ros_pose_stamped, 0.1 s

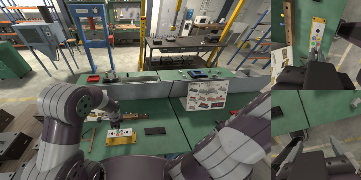R 239 -500 258, 0 0 -100, 0 -100 0, 94. L 328 112 230, 1 0 -100, -100 -7 -1, 12. Base. Camera 24 -3 860, 72 -1 -69, -2 -100 0
right_pose: {position: {x: 0.2386, y: -0.4998, z: 0.2579}, orientation: {x: -1.000, y: 0.000, z: 0.001, w: 0.001}}
right_gripper: {position: 0.0940}
left_pose: {position: {x: 0.3283, y: 0.1118, z: 0.2297}, orientation: {x: -0.731, y: 0.683, z: -0.004, w: 0.001}}
left_gripper: {position: 0.0115}
base: {forward: 0.0000, left: 0.0000, turn_left: 0.000}

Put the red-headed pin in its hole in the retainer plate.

right_pose: {position: {x: 0.2389, y: -0.4998, z: 0.2578}, orientation: {x: -1.000, y: 0.000, z: 0.001, w: 0.000}}
left_pose: {position: {x: 0.3262, y: 0.1137, z: 0.2291}, orientation: {x: -0.731, y: 0.682, z: -0.004, w: 0.001}}
left_gripper: {position: 0.0000}
